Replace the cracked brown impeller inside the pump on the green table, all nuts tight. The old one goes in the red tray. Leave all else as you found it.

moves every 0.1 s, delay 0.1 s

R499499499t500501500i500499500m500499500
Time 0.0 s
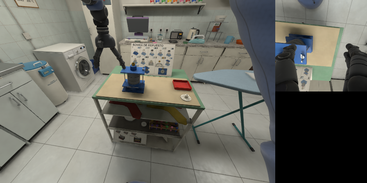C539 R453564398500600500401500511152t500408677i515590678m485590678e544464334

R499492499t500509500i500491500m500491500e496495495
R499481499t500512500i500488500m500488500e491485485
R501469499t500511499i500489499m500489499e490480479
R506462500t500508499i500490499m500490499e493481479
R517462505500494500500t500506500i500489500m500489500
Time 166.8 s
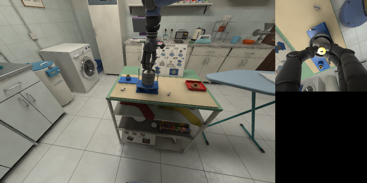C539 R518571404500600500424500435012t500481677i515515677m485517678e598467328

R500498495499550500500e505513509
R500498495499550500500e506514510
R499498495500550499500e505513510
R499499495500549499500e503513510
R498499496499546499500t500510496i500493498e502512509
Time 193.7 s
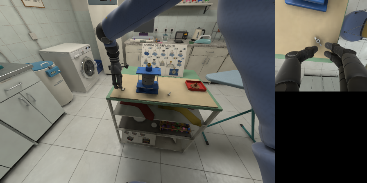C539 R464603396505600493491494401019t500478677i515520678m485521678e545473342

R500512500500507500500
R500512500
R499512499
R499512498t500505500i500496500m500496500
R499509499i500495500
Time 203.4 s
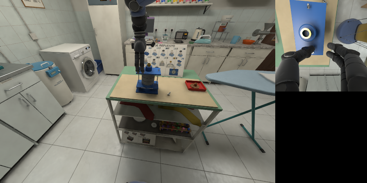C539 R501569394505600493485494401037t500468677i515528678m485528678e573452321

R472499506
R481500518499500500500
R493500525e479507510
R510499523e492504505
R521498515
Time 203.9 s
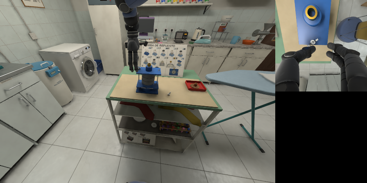C539 R495570403505600492485493401035t500471676i515528678m485528678e564454325

R526498501
R523498488
R513498477
R500499472
R484499477
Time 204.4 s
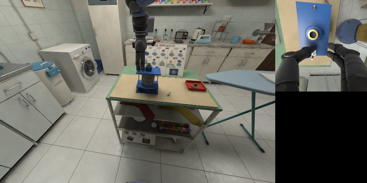C539 R504569397505600493485493401036t500469677i515528678m485528678e574453321

R475499487e487500503
R472500501e477503507
R476500514e475506511
R489500523e480508511
R502499525
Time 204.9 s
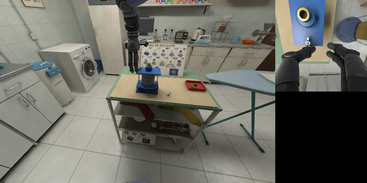C539 R494570399505600492485493401034t500471676i515528678m485528678e564454324

R510499517
R510498508
R506498501
Rt500498500
Rt500499500
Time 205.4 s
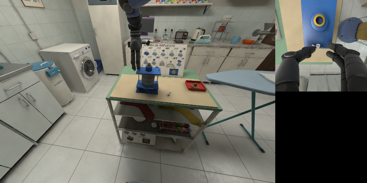C539 R497569404505600492485493401035t500470676i515528678m485528678e564454325

hold
R499498499
R499494499
R498488499
R498480499
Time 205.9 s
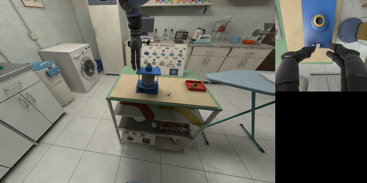C539 R497567404505600492485493401036t500470676i515528678m485528678e564453324

R499475498500498500500t500504500i500497500m500497500
R503468497500496500500i500496500m500496500
R508464495500494500500t500505500i500496500m500496500
R518471491500493500500t500504500i500496500m500496500
R527482486500492500500t500504500i500496500m500496500
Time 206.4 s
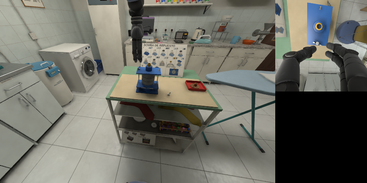C539 R502552402505600493493494400026t500475676i515524678m485524678e564446315

R533495484500493500500i500498500m500498500e530496491
R535505483500493499500t500511496i500492497m500492497e535501495
R538512483499493499500t500503499i500498499m500498499e537503495
R539515481499493499500t500511496i500492498m500492498e544509498
R541516480500495499500t500499501i500501501m500501501e548511498
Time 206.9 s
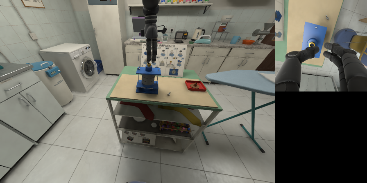C539 R521555394506600494507493400011t500484674i515517676m485517676e584446310

R543517480t500506498i500496499m500496499e545509493
R542519479t500492503i500505502m500505502e541508490
R540522480i500504502m500504502e538509491
R536527483e535512495
R531534485e539523505
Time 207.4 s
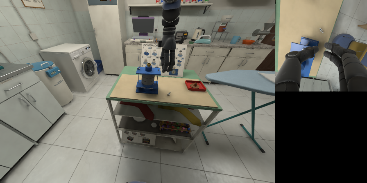C539 R543567384506600494509494401018t500479676i515520678m485520678e607451305

R522542489e537533517
R514547494
R506547497
R500545498
R499538499
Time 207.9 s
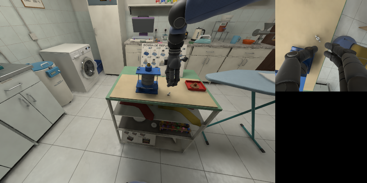C539 R550592380507600494508493401019t500478676i515520678m485520678e619466315

R499530499e508523517
R500521499e511523515
R500514499e510520512
R499506499e506512507
hold
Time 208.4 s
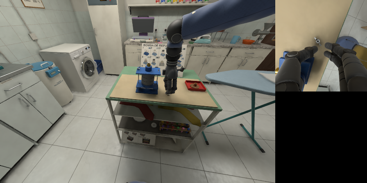C539 R550603380506600494508493401019t500478676i515520678m485520678e623475321

hold
hold
R499504500500506500500
R499509500500511500500
R499515500500509500500
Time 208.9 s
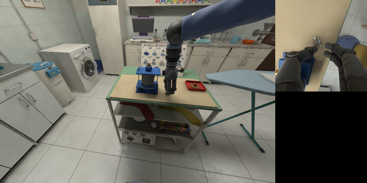C539 R550605380506600493500493400019t500478676i515520678m485520678e623477322

R499517500t500504500i500496500m500496500
R499515499i500495500m500495500
R498510499t500504500i500495500m500495500
Rt500504500i500495500m500495500
R499501499t500504500i500495500m500495500
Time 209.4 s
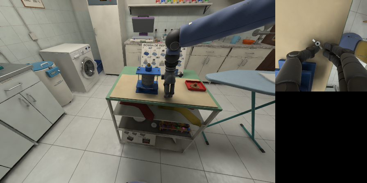C539 R550612381506600493497493400009t500483676i515515678m485515678e624481325

Rt500504500i500495500m500495500
Rt500505500i500495500m500495500
Rt500505500i500495500m500495500
R499501498t500506500
Rt500507500
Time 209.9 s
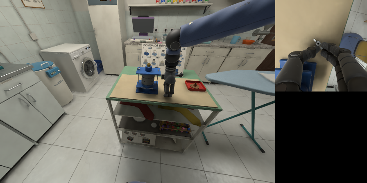C539 R550612381505600494497494400000t500485678i515508678m485508678e624481325

Rt500503499
Rt500512494i500491496m500491496
Rt500522488i500483492m500484492
Rt500527484i500478488m500480489
Rt500524486i500478488
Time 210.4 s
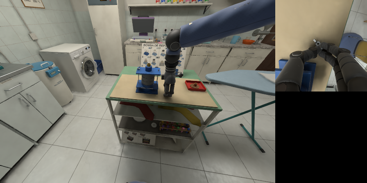C539 R550612381506600493497493400000t500491675i515506678m485500675e624481325

R499498499t500523487m500485492
R499492499i500478489
R499484499e498492494
R499474499
R498466499500499500500
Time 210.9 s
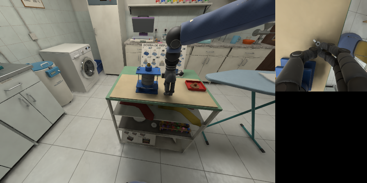C539 R550606380506600493497493400000t500491675i515506677m485500675e624478322

R499459499500498500500
R498455499e494478484
R495450501500499499500e489475484
R491447504500499499500e484475486
R484450509499499500500e478478492
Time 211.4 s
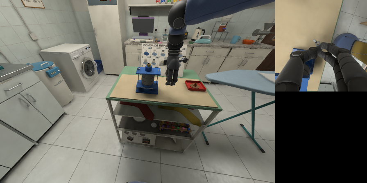C539 R548580382506600494500494400000t500491675i515506677m485500675e620466314

R477454515499498500500t500522488i500477488
R470461520e458476501
R467466521500499499500e450473500
R469472520500499499500e456481502
R473477517501498500500e466491506
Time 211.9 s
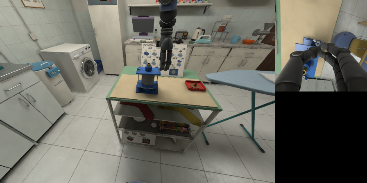C539 R535563392507600493503493400000t500491675i515506677m485500675e599453313

R480484514e476496507
R483488511500499500500
R486498509500498500500
R489507506
R494514503
